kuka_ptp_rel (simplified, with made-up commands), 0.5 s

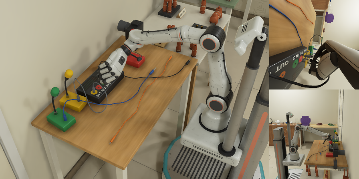R joints -1 9 104 -87 -74 28, 663 225 114, 74 41 -54, -48 88 0, 1, tips 27 50 155, 26 80 157, 9 64 88, -15 62 79, -31 60 72. Torso joints 246. Base. Camera -146 1281 1266, 35 -64 -69, -88 -48 0

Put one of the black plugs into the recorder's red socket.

PTP_REL {A1 0.44, A2 0.66, A3 2.38, A4 2.72, A5 1.30, A6 -6.85}
GRIP(0.3)
